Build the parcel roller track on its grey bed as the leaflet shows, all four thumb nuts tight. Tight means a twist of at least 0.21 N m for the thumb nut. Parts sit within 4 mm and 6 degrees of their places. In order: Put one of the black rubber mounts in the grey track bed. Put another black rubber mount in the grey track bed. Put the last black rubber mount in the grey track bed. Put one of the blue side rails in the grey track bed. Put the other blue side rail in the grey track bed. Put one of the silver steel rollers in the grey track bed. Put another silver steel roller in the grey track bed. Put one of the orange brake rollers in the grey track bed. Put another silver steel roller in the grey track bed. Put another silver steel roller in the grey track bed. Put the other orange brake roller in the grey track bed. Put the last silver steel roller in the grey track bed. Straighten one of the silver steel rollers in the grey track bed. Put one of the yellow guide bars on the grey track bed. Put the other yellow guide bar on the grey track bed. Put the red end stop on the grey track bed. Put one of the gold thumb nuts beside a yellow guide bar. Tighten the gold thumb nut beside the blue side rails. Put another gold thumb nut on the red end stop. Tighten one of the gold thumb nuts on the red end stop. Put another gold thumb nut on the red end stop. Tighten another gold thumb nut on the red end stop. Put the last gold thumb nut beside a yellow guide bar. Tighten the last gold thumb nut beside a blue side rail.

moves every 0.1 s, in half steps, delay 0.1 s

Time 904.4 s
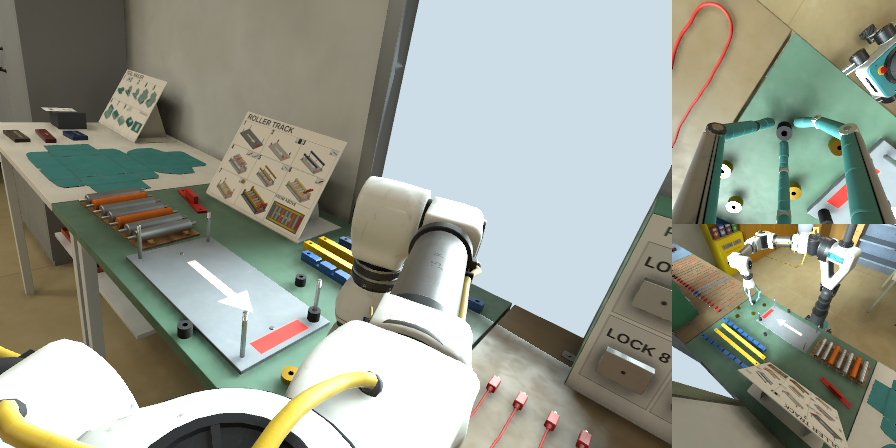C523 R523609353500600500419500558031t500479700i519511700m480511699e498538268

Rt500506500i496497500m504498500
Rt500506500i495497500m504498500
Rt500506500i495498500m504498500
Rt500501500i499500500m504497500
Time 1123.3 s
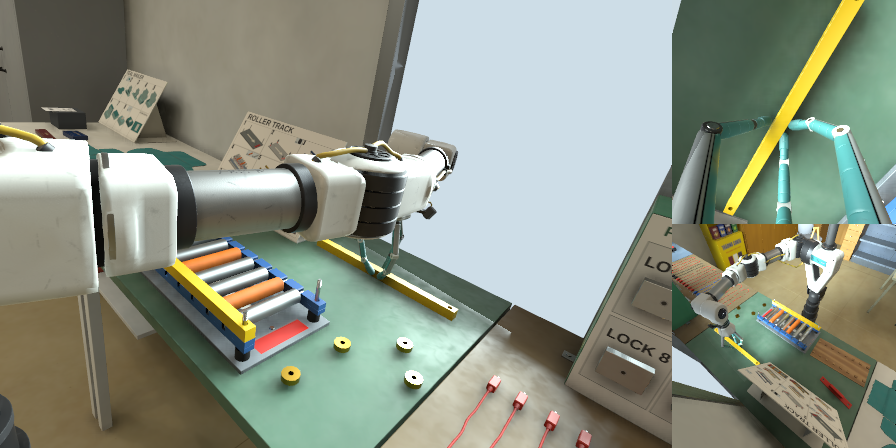C523 R542607449500600500433500425021t500472700i511507699m492505700e513534364

Ri496497500m505496499
Ri496497500m504497499
Ri496497500
Ri495498500
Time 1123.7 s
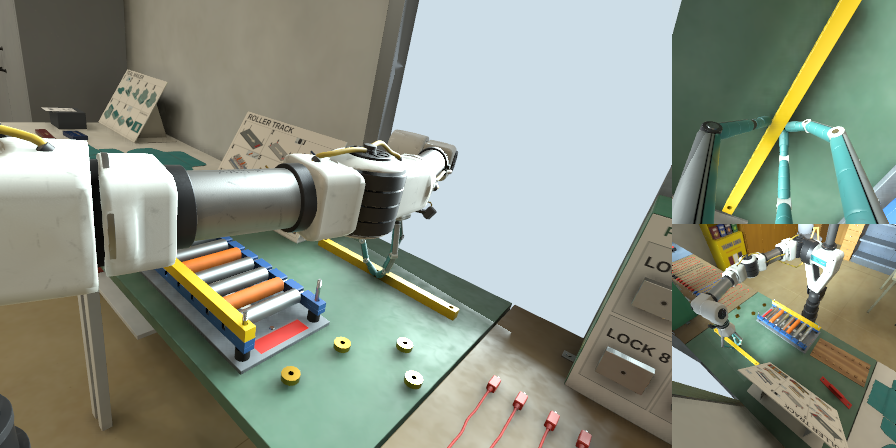C523 R542608449500600500433500425015t500472700i507503700m495503700e513534364

Rt500506499i493496497m508495497
Rt500519494i479488488m523487488
Rt500530490i466481479m536479478
Rt500533488i462479476m540477474
R497492498
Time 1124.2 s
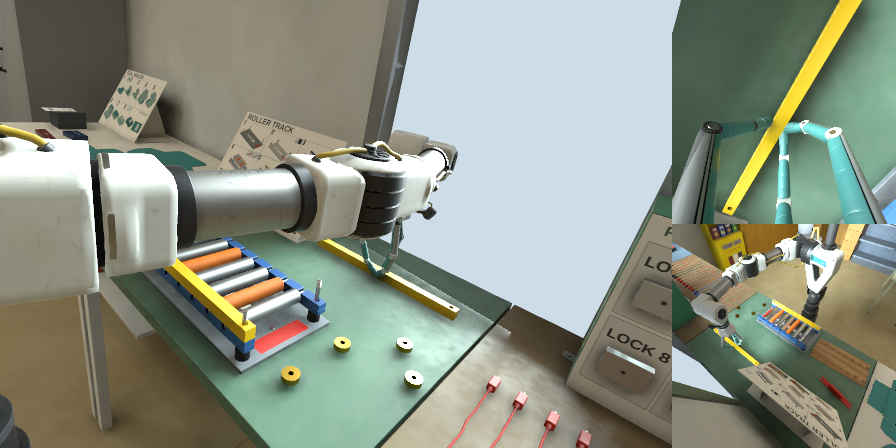C523 R542608449500600500433500425009t500475698i504502699m497502699e513534364

R496474500
R492452498
R472428492
R449414483
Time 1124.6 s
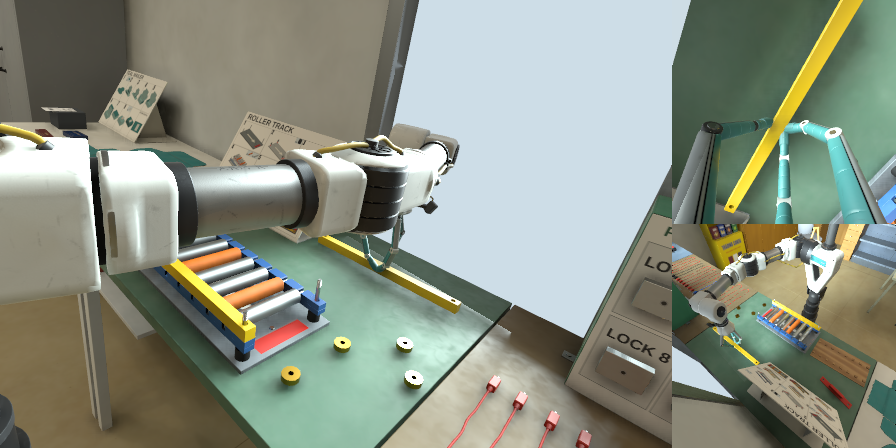C523 R541601449500600500433500425009t500476698i504502699m497502699e514530363

R422412474
R402420469
R388432465
R383440462
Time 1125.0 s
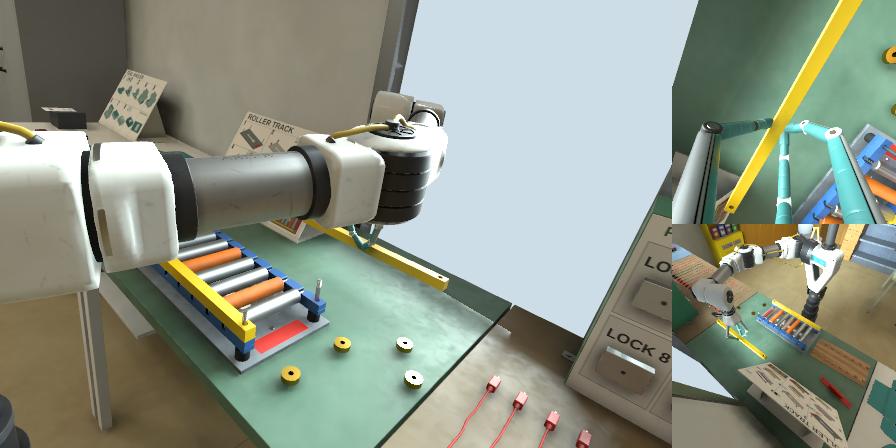C523 R526587445500600500433501425009t500476698i504502699m497502699e519524355

R378448462e512474477
R377456461e508478484
R375462460e503480490
R372468460
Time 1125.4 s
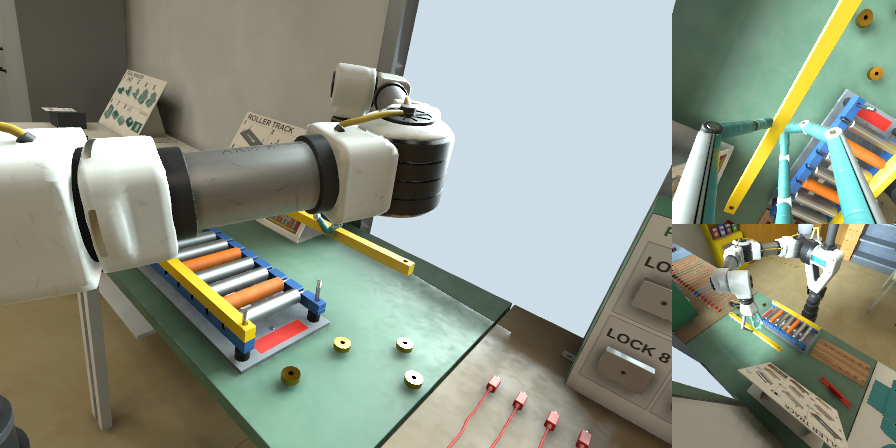C523 R504579438501600500433501425009t500476698i504502699m497502699e521519351

R370474459
R372482460
R380494463
R394506467
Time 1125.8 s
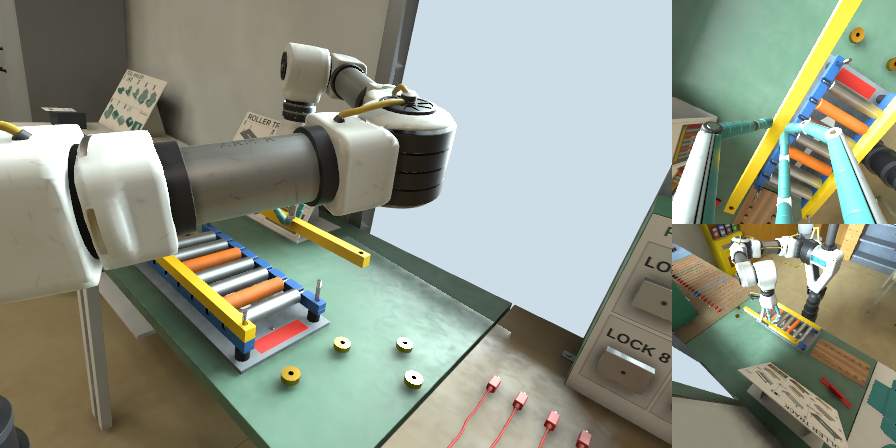C523 R482576431500600500433501425009t500476698i504502699m497502699e520517352

R421518476
R448524485
R474518493
hold
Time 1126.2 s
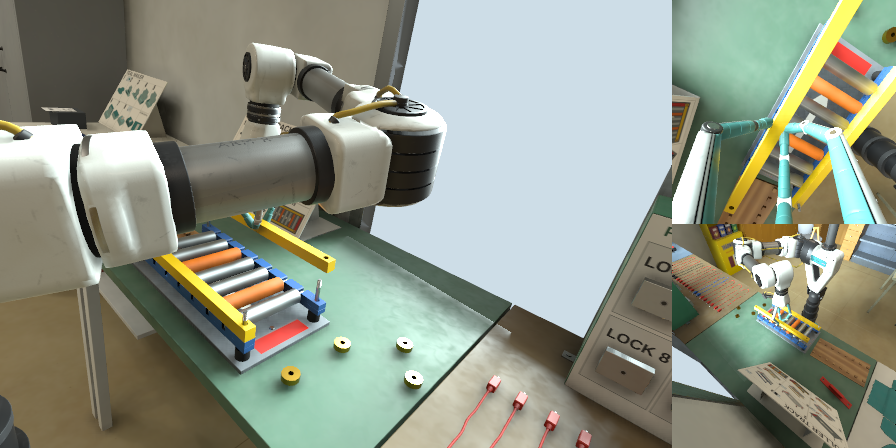C523 R471580428500600500433500425009t500476698i504502699m497502699e519519354

R497500498
hold
hold
hold
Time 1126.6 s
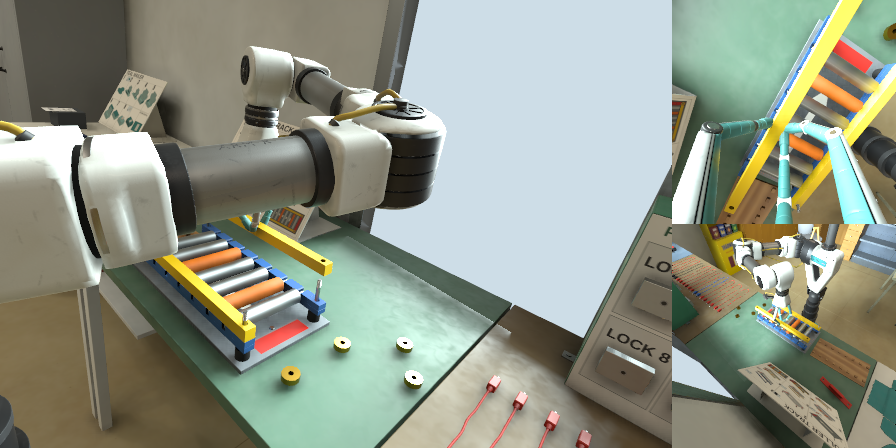C523 R471580428500600500433500425009t500476698i504502699m497502699e519519354

hold
R500502504497502501500
R500508507493504503500
R500512507
R498512503
